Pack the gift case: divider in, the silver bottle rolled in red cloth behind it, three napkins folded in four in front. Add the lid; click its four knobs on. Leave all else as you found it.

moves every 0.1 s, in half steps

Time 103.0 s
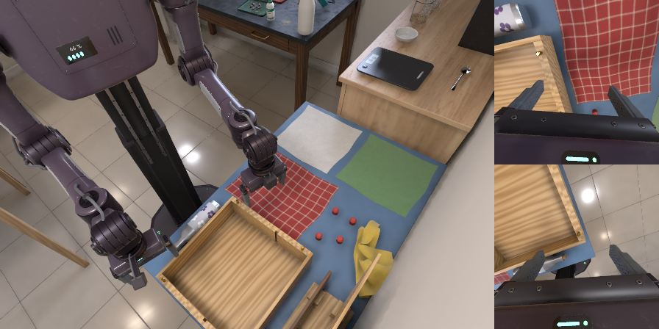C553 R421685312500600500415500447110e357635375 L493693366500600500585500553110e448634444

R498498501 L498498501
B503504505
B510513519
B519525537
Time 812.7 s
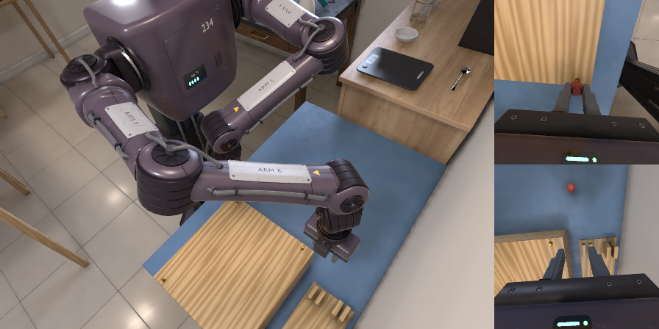C553 R529687317500600500575500434039e460590316 L472694366500600500425500566019e531596397

L500518504
L500518504
L500514504
L499508503
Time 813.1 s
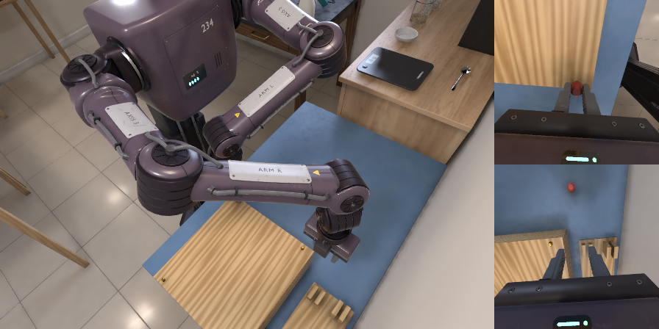C553 R529687317500600500575500434039e460590316 L472699366500600500425500566019e530598397

hold
hold
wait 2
L502500504
hold
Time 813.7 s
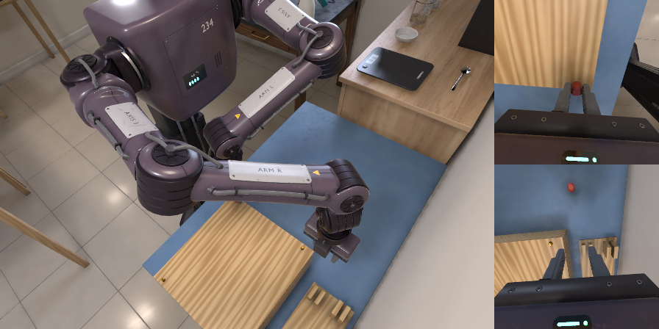C553 R529687317500600500575500434039e460590316 L472699366500600500425500566019e530598397

L499502503
L499504503
L499504503
L499504503
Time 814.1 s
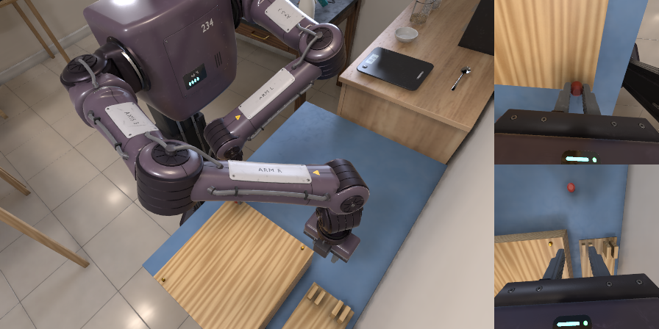C553 R529687317500600500575500434039e460590316 L472700366500600500425500566019e530599397

L499504503
L499504503
L499504503
L499504503
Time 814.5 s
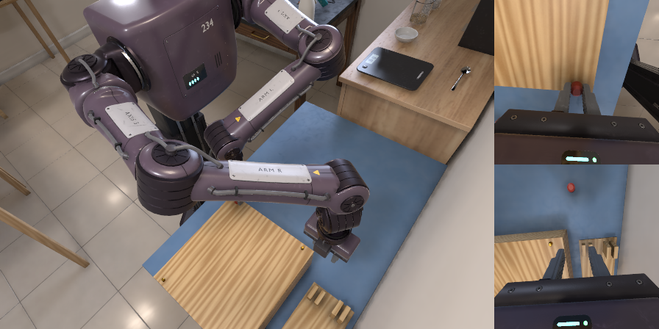C553 R529687317500600500575500434039e460590316 L472701366500600500425500566019e530599397

L501504502
L501504502
L501504502
L501506502
L501498502
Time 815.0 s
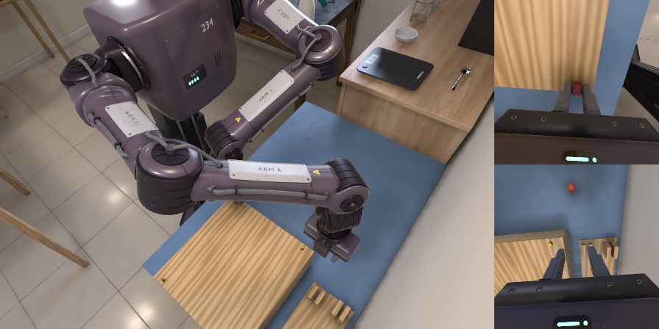C553 R529687317500600500575500434039e460590316 L472702366500600500425500566019e530600397

hold
L499500503
L499500503
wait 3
L499504503
L499510503
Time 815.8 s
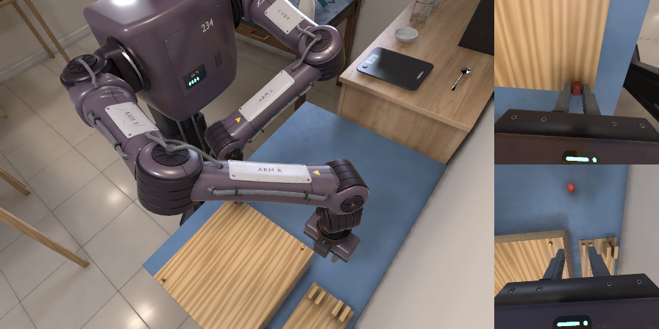C553 R529687317500600500575500434039e460590316 L472702366500600500425500566019e530600397

L499514503
hold
L499514503
L499514503
L499516503
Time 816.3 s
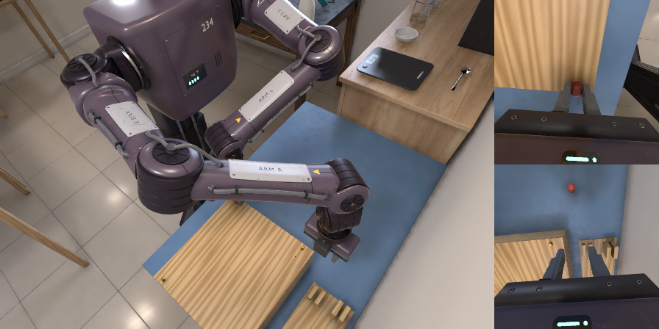C553 R529687317500600500575500434039e460590316 L472702366500600499425500566019e530600397

hold
hold
L499516503
hold
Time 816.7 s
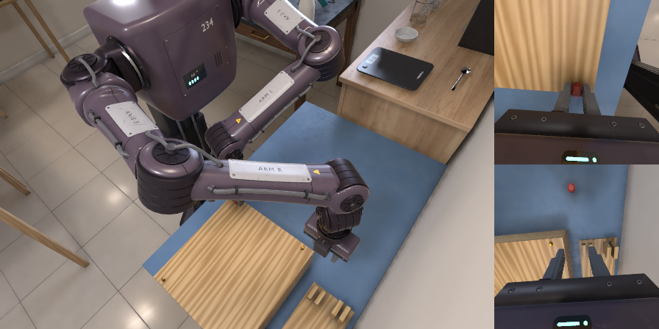C553 R529687317500600500575500434039e460590316 L472703366500600499425500566019e529600397

hold
hold
L499500503
L499502503
L499498503
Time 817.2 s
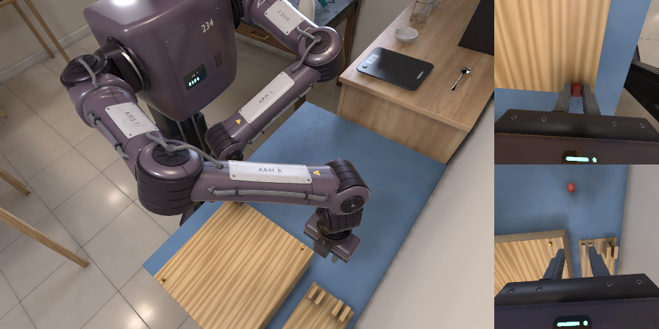C553 R529687317500600500575500434039e460590316 L472703366499600500425500566019e529600397

L499492503
hold
hold
hold
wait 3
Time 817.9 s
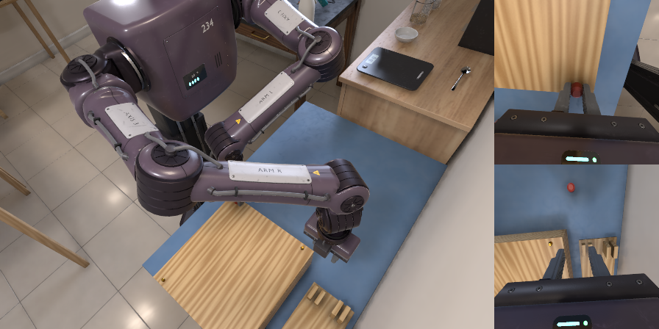C553 R529687317500600500575500434039e460590316 L472703366500600500425500566019e529600397

hold
L499498503
hold
hold
hold
L499498503
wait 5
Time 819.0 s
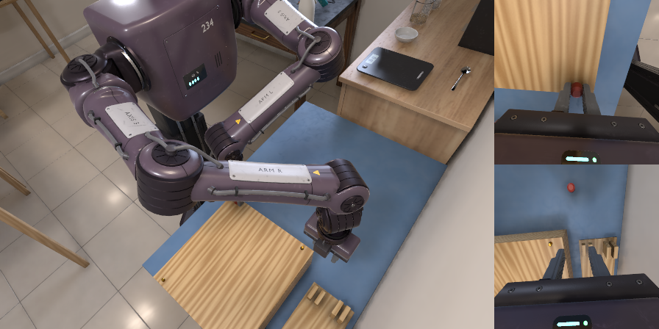C553 R529687317500600500575500434039e460590316 L471703366500600500425500566019e529600397

hold
hold
L499498503500500500521
hold
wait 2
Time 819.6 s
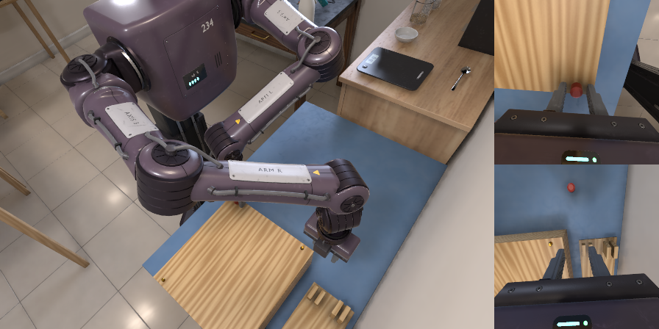C553 R529687317500600500575500434039e460590316 L471703366500600500425500566040e529600397

hold
hold
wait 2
L501486502
L503472503
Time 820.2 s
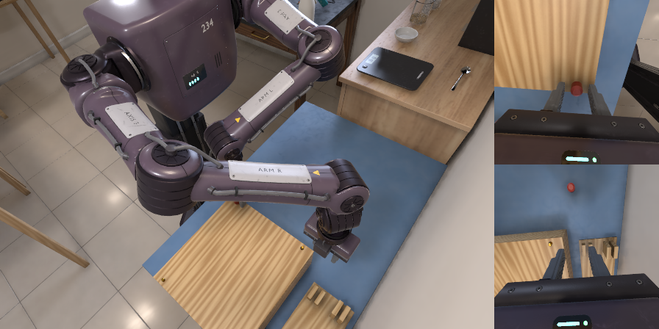C553 R529687317500600500575500434039e460590316 L472701366500600500425500566040e529600397

R500498504 L504460505
R504498509 L508452508
R511500517 L519456516501500497500
R518504527 L532466526
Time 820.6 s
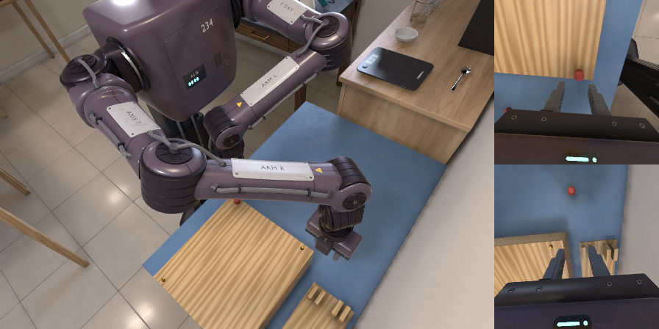C553 R530687318500600500575500434039e461591317 L474692367500600500425500566040e533594399

R525506535 L540474533500500500500
R529506538 L548480539
R529508538 L550482538
R525510535 L549484536
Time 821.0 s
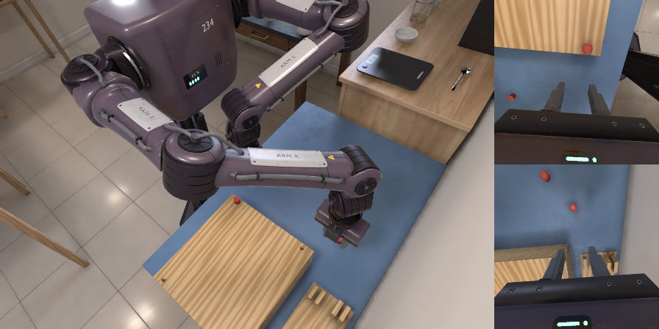C553 R538689327500600500575500434039e467593323 L486687376500600500425500566040e543590407

R518512529 L550490533
R514514523 L552496533
R512516519 L553498530
R512518519 L555498527
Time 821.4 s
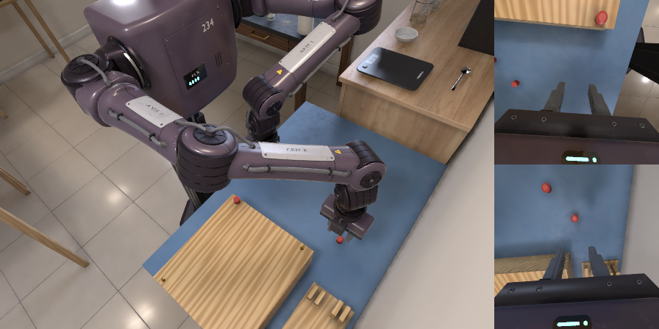C553 R541692331500600500575500434039e472596328 L496686381500600500425500566040e552587419

R512518519 L555498529
R512518519 L555500529
R511518517 L555500529
R511518515 L555498529
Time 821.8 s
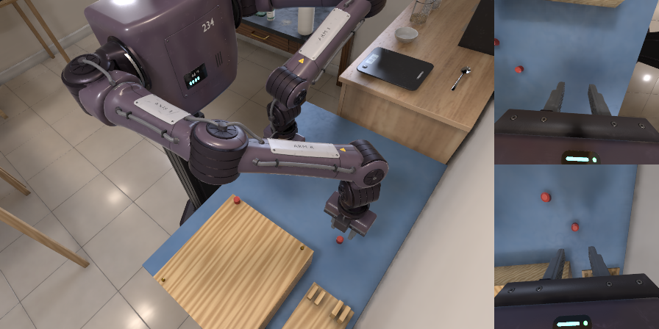C553 R545697335500600500575500434039e475599334 L511686389500600500425500566040e558586432

R509520516 L555500527
R506520515 L554502525
R504522509 L555504523e511490552
R500524506 L555506523
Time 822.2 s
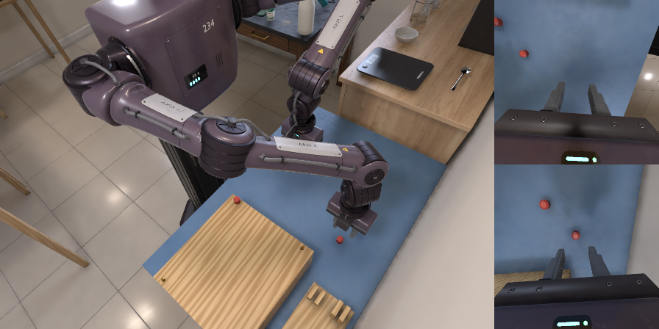C553 R547703338500600500575500434039e478603339 L524687394500600500425500566040e562584445

R500524504 L556506520
R499524503 L556508520
R497526503 L556510520
R497526503 L556508520
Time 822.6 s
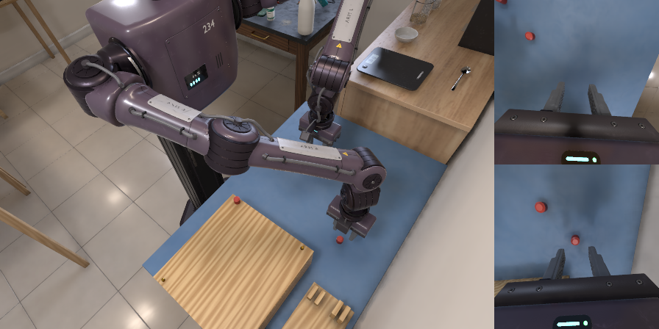C553 R548709339500600500575500434039e480608344 L537689399500600500425500566040e563584456

R497526503 L553506519
R497522503 L549506519
R495516504 L536506513
R494508502 L521504509
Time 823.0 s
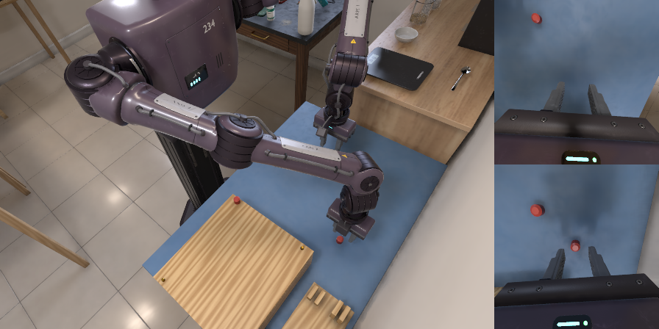C553 R549714339500600500575500434039e481613350 L547691402500600500425500566040e563584464

R494502500 L508500503
L500498500
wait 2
R492496501
hold
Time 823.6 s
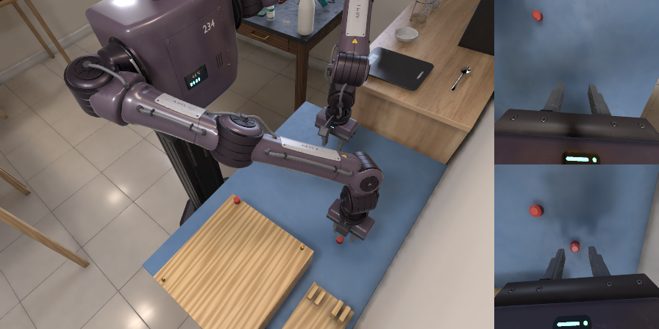C553 R549714339500600500575500434039e481613351 L548691403500600500425500566040e563584465

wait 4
L495498498
hold
L497498497
hold
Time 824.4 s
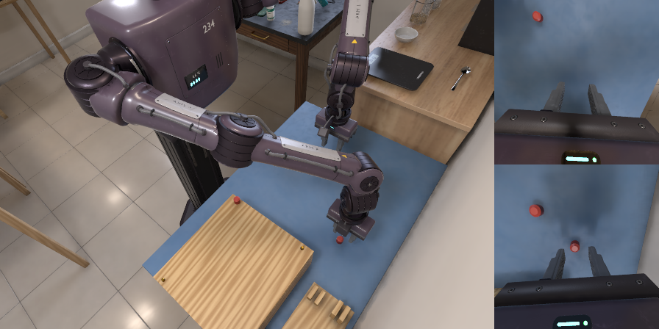C553 R549714339500600500575500434039e481613351 L548691402500600500425500566040e563584464

hold
hold
R492502501 L496504502
R492512501e502514510 L496514502e500510496
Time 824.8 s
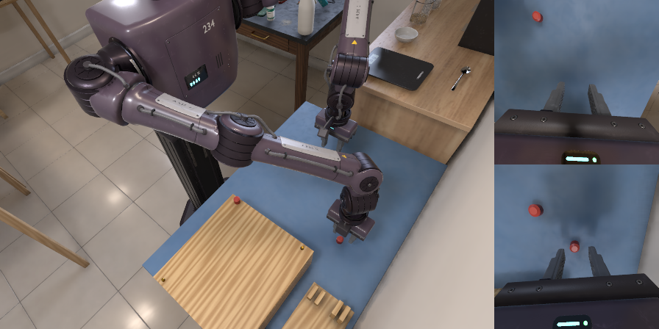C553 R549715339500600500575500434039e481614352 L547692402500600500425500566040e563585464

R492522501e500524506 L498524501e500522496
R493522499e500528504 L497522499e501526497
R494510500 L497512499
L497500499
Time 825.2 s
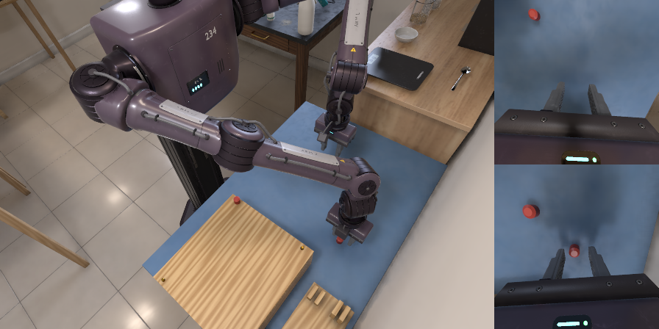C553 R549719339500600500575500434039e481618352 L548696402500600500425500566040e563589464

hold
hold
hold
R492500501
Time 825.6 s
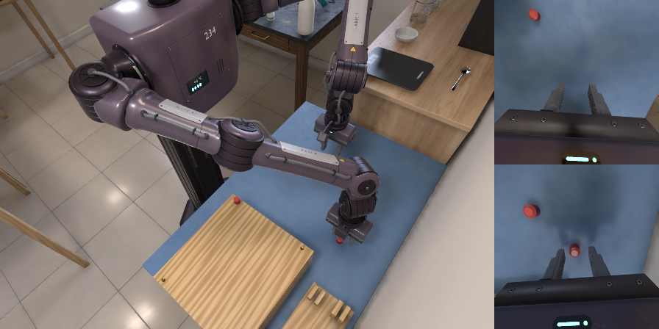C553 R549719339500600500575500434039e481618352 L548696402500600500425500566040e563589464

R490502502500500500496
R488504503
R486506502
R487510501
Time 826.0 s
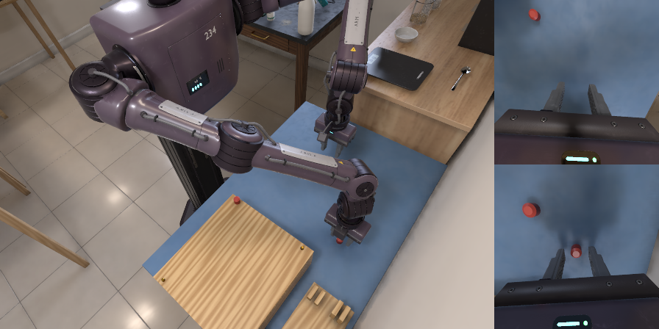C553 R548721339500600500575500434036e481618351 L548696402500600500425500566040e563589464

R489512500501498497500
R490512502
R491510499500500500500
R494506502e504512526
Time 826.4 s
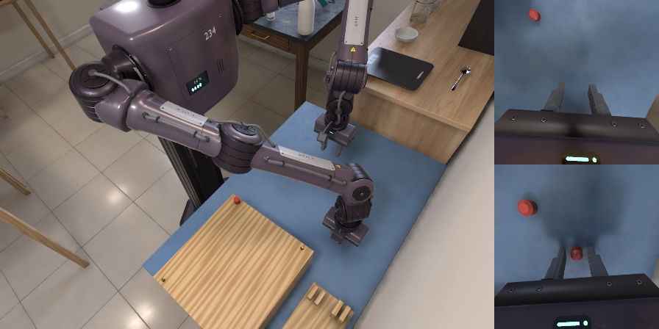C553 R547725339500600500575500434035e481621353 L548696402500600500425500566040e563589464

R495500504
hold
hold
hold
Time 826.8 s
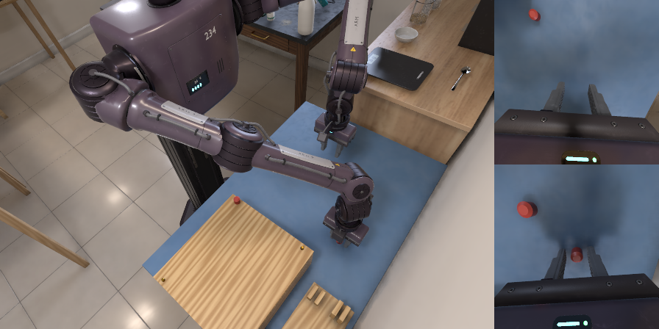C553 R547725339500600500575500434035e481621353 L548696402500600500425500566040e563589464

hold
R492498501
hold
hold
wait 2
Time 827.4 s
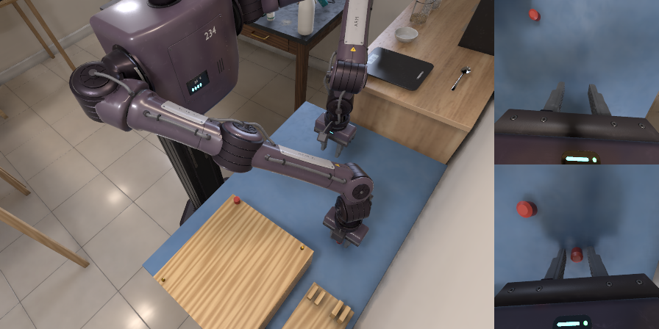C553 R547725339500600500575500434035e481621354 L548696402500600500425500566040e563589464

R494496500500500500464
hold
hold
hold
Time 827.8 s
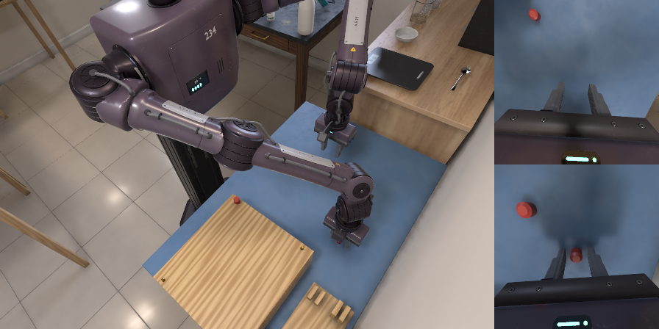C553 R548725339500600500575500434035e481621355 L548696402500600500425500566040e563589464

hold
hold
hold
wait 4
R489488500
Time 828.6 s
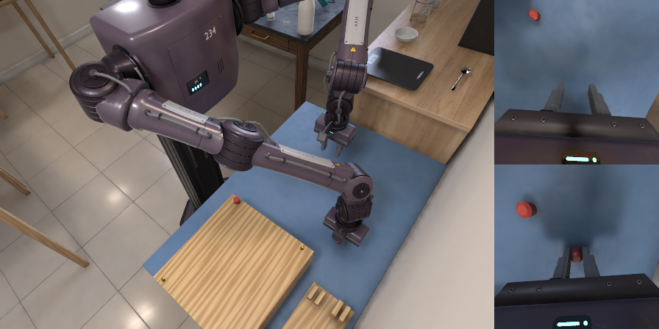C553 R547725339500600500575500434019e481621355 L548696402500600500425500566040e563589464

R487474501
R487456501
R486442502
R481434501
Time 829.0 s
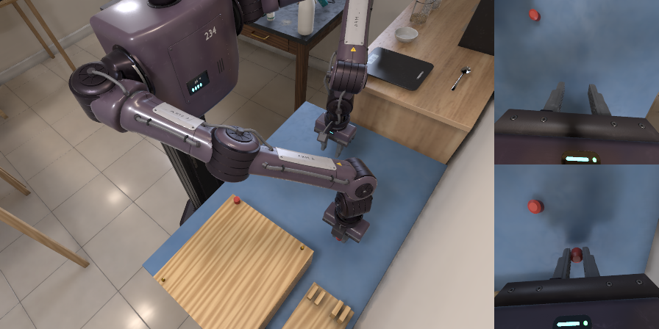C553 R546717339500600500575500434019e479613342 L548696402500600500425500566040e563589464

R477436501
R471440497
R462444496
R456446494e470462454
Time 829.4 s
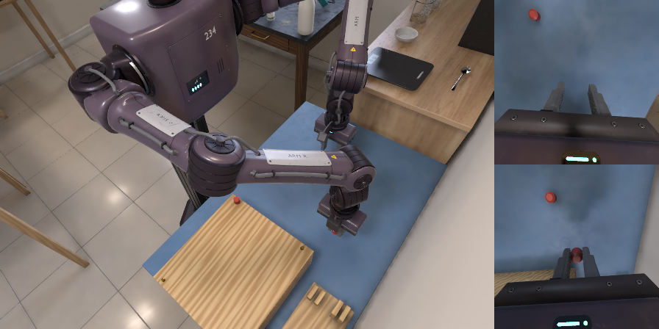C553 R540703338500600500575500434019e472604329 L548696402500600500425500566040e563589464

R454448493e467464457
R451452492e466470460 L497500499
R450460488e465474462 L498500496
R445470486 L498500490
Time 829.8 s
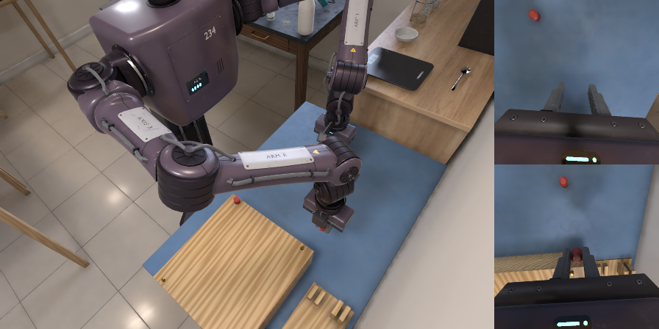C553 R530693336500600500575500434019e463596319 L548696402500600500425500566040e563589463

R439482484 L498500484
R436490481 L498500479
R433492480 L498500479
R433494480 L499502481
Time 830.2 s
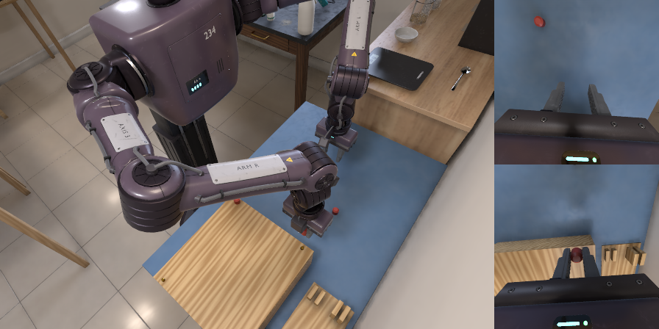C553 R517690332500600500575500434019e451594310 L548697397500600500425500566040e563589459

R433494480 L499502481
R433494480 L498502479
R436494481 L498500479
R436494481e445492482 L499500481
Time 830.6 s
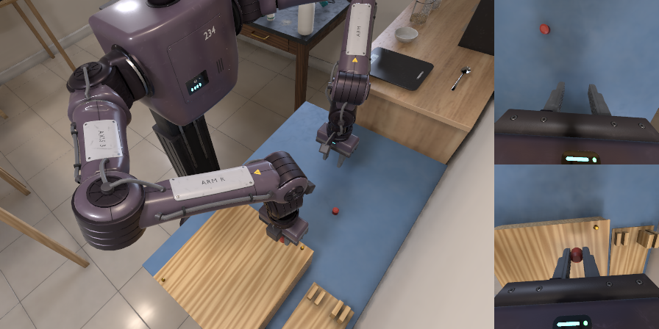C553 R502689327500600500575500434019e437593304 L548697393500600500425500566040e563590454

R434494482e441490483 L501502480
R434492482e437494485 L501502480
R440492481e446494490 L499500481
R463498489 L498500490
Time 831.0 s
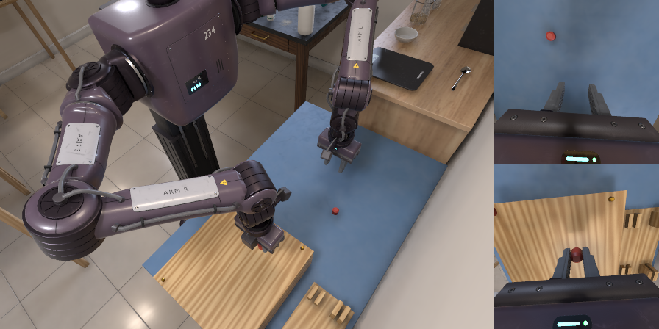C553 R488687323500600500575500434019e423591301 L548698388500600500425500566040e563590450

R487500499
hold
hold
hold
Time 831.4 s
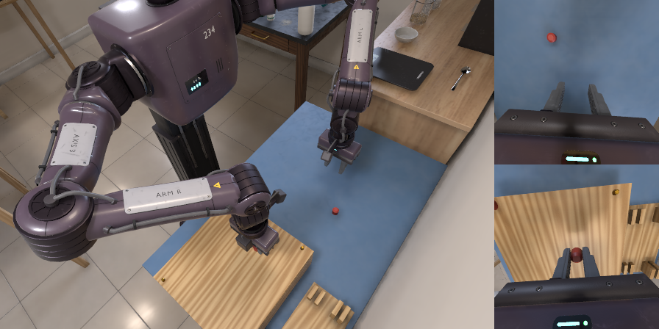C553 R487688323500600500575500434019e422591301 L548698388500600500425500566040e563590449

hold
R497498499 L499498503
hold
R498500501
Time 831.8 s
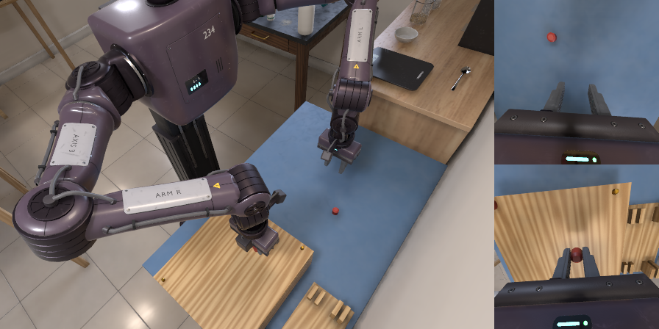C553 R487688322500600500575500434019e422591301 L548698388500600500425500566040e563590450

hold
hold
L499498503
R482498499 L499500498
R457496490 L499502487
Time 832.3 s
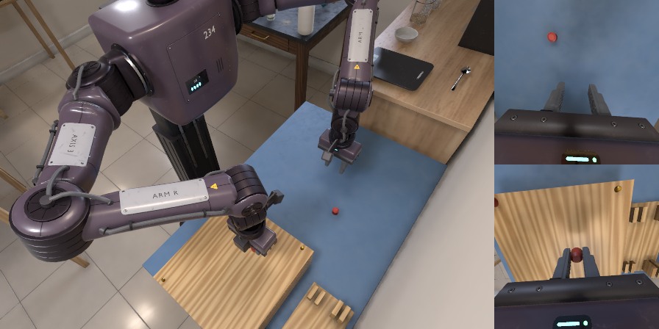C553 R484688322500600500575500434019e421591301 L549698387500600500425500566040e563590449

R437496485 L498504479
R431498485 L496506476
R432500487 L496506476
R435502488 L500508478
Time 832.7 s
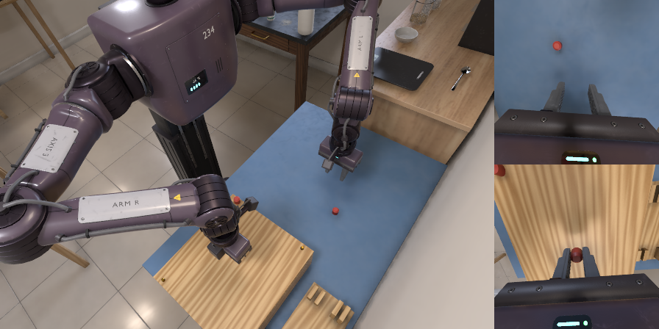C553 R469688318500600500575500434019e405592301 L548700382500600500425500566040e562591444

R435502490 L502508478
R433500491 L501508476
R433500489 L499508477
R433502489 L498508479
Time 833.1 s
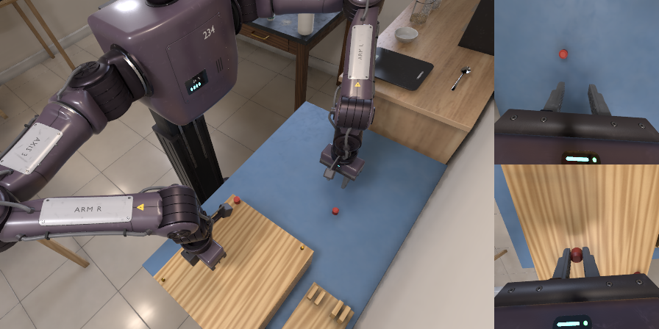C553 R455688315500600500575500434019e388593304 L548702376500600500425500566040e561593439

R433502489 L500508478
R435500490 L502508478
R435500490 L502508478
R435502490 L500508478
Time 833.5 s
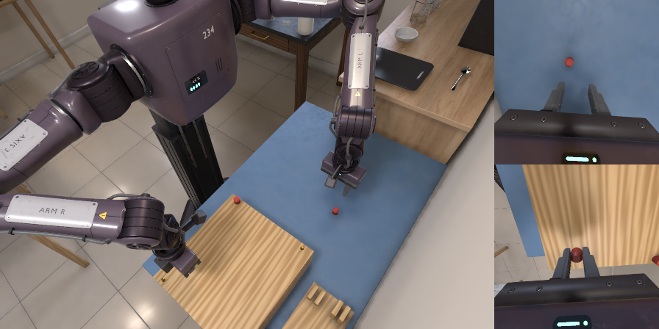C553 R440689312500600500575500434019e372596312 L549704370500600500425500566040e559595433

R435502490e439516547 L500510478
R435504490e443520550 L500514478
R442510491 L501522480
R449516491 L499534483
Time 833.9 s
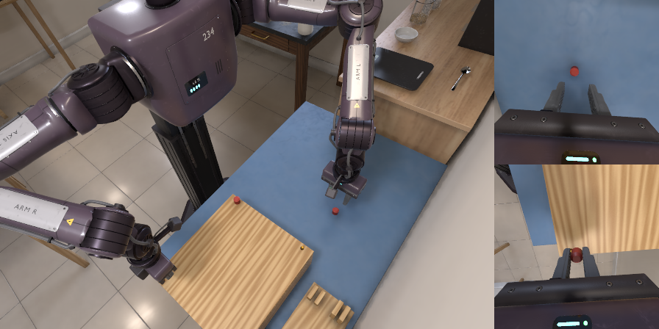C553 R426691310500600500575500434019e359599324 L548708365500600500425500566040e557598428

R458518492 L499538487
R472514496 L501530491
R487508499 L501518497
hold
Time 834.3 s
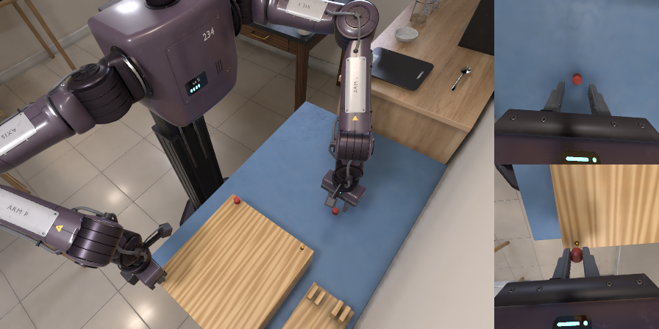C553 R421694308500600500575500434019e355600328 L548714363500600500425500566040e555603424

R499498503
hold
hold
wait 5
R502498504 L502500504
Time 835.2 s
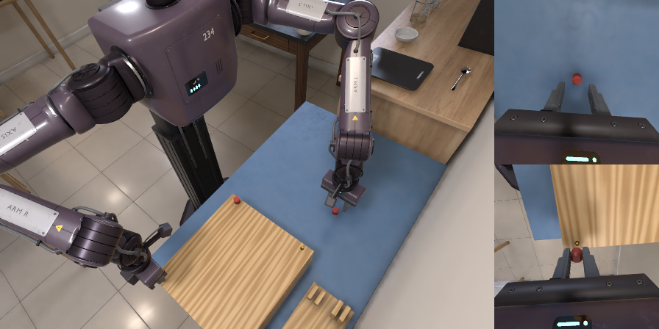C553 R421694308500600500575500434019e355600328 L548714363500600500425500566040e555603425

hold
R502498504
hold
hold
R499502503
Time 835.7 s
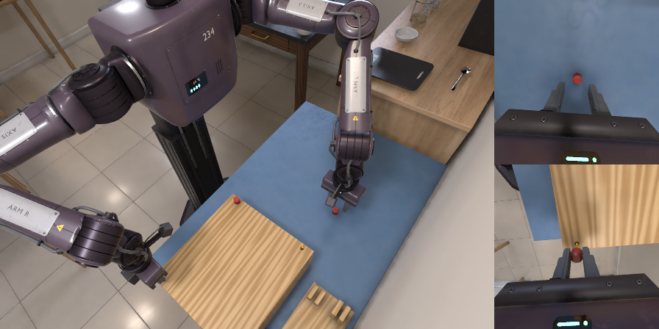C553 R421694308500600500575500434019e355600328 L549714363500600500425500566040e555603425

R501506502
R502510504
R502514504499500498500
R502516504
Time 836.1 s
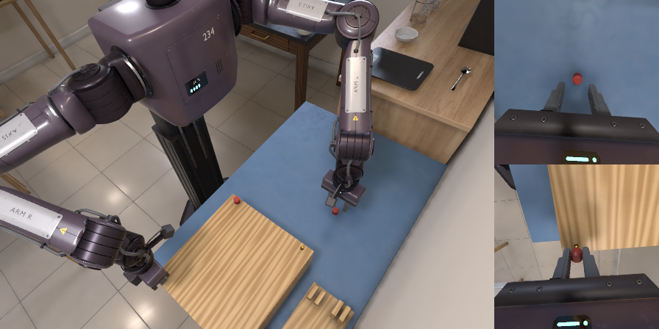C553 R422697308500600500575500434019e356600327 L549715363500600500425500566040e555603425

R502516504
R501512502
R499506503
R499502503
